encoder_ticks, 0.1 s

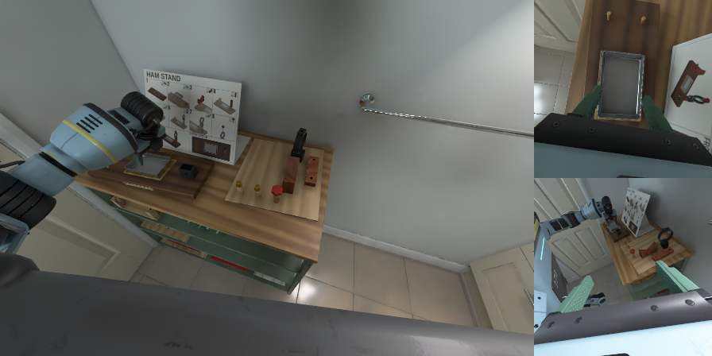R joints 33 57 43 130 -56 91 -14, 329 -319 370, 36 82 -45, 90 -43 -6, 110. L joints 89 47 -61 76 -137 100 95, 599 475 99, 10 46 -88, 97 -25 -2, 70. Torso joints 425. Base. Camera 181 8 529, 64 7 -77, 11 -99 0
2419,2697,2537,3529,1411,3079,1892,110,3060,2582,1359,2914,490,3186,3128,70,425,0,0,2048

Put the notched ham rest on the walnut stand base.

2419,2697,2537,3529,1411,3079,1892,110,3059,2563,1358,2981,518,3215,3104,66,425,0,0,2048
